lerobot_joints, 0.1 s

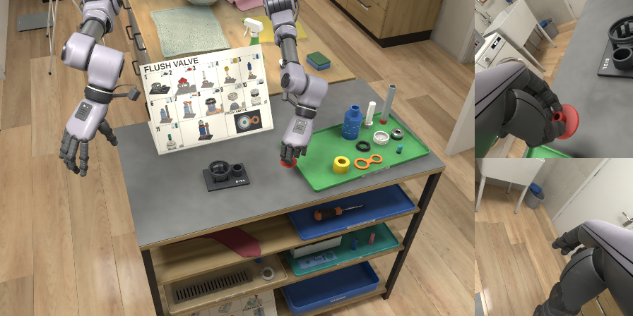R joints 44 -7 53 154 67 -143, 704 -141 1158, 0 0 -100, 87 -50 0, 96, tips 15 -12 123, 26 105 124, 5 106 125, -16 106 122, -40 102 103. L joints 5 16 70 41 -46 -44, 463 352 941, -1 0 -100, -90 43 1, 9, tips 15 -35 124, 22 -62 125, 5 -57 124, -12 -41 58, -27 -38 54. Torso joints 772. Base. Camera 1513 218 1916, -73 -2 -68, -3 100 0
{"right_j1.pos": 43.8, "right_j2.pos": -6.6, "right_j3.pos": 53.1, "right_j4.pos": 153.8, "right_j5.pos": 66.7, "right_j6.pos": -143.0, "right_grip.pos": 100, "right_thumb_x.pos": 15.0, "right_thumb_y.pos": -12.1, "right_thumb_z.pos": 123.1, "right_index_x.pos": 25.9, "right_index_y.pos": 105.4, "right_index_z.pos": 124.4, "right_middle_x.pos": 5.0, "right_middle_y.pos": 106.3, "right_middle_z.pos": 125.3, "right_ring_x.pos": -16.1, "right_ring_y.pos": 106.2, "right_ring_z.pos": 121.7, "right_little_x.pos": -39.7, "right_little_y.pos": 102.0, "right_little_z.pos": 103.2, "left_j1.pos": 5.0, "left_j2.pos": 15.8, "left_j3.pos": 69.9, "left_j4.pos": 41.4, "left_j5.pos": -46.1, "left_j6.pos": -43.6, "left_grip.pos": 10, "left_thumb_x.pos": 14.9, "left_thumb_y.pos": -35.2, "left_thumb_z.pos": 123.5, "left_index_x.pos": 21.8, "left_index_y.pos": -61.6, "left_index_z.pos": 124.9, "left_middle_x.pos": 5.0, "left_middle_y.pos": -57.3, "left_middle_z.pos": 124.0, "left_ring_x.pos": -11.6, "left_ring_y.pos": -41.1, "left_ring_z.pos": 57.7, "left_little_x.pos": -27.2, "left_little_y.pos": -37.9, "left_little_z.pos": 53.7, "t1.pos": 772.1, "forward.pos": 0.0, "left.pos": 0.0, "turn_left.pos": 0.0}

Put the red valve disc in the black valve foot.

{"right_j1.pos": 43.8, "right_j2.pos": -6.5, "right_j3.pos": 53.2, "right_j4.pos": 153.8, "right_j5.pos": 66.7, "right_j6.pos": -143.0, "right_grip.pos": 100, "right_thumb_x.pos": 15.0, "right_thumb_y.pos": -12.0, "right_thumb_z.pos": 123.1, "right_index_x.pos": 25.9, "right_index_y.pos": 105.4, "right_index_z.pos": 124.4, "right_middle_x.pos": 5.0, "right_middle_y.pos": 106.3, "right_middle_z.pos": 125.3, "right_ring_x.pos": -16.1, "right_ring_y.pos": 106.2, "right_ring_z.pos": 121.8, "right_little_x.pos": -39.7, "right_little_y.pos": 102.0, "right_little_z.pos": 103.2, "left_j1.pos": 6.5, "left_j2.pos": 10.8, "left_j3.pos": 72.7, "left_j4.pos": 40.1, "left_j5.pos": -54.4, "left_j6.pos": -52.7, "left_grip.pos": 0, "left_thumb_x.pos": 16.2, "left_thumb_y.pos": -49.1, "left_thumb_z.pos": 118.6, "left_index_x.pos": 20.8, "left_index_y.pos": -52.7, "left_index_z.pos": 122.0, "left_middle_x.pos": 5.0, "left_middle_y.pos": -52.4, "left_middle_z.pos": 121.2, "left_ring_x.pos": -11.4, "left_ring_y.pos": -41.1, "left_ring_z.pos": 57.7, "left_little_x.pos": -27.1, "left_little_y.pos": -38.7, "left_little_z.pos": 52.7, "t1.pos": 772.1, "forward.pos": 0.0, "left.pos": 0.0, "turn_left.pos": 0.0}
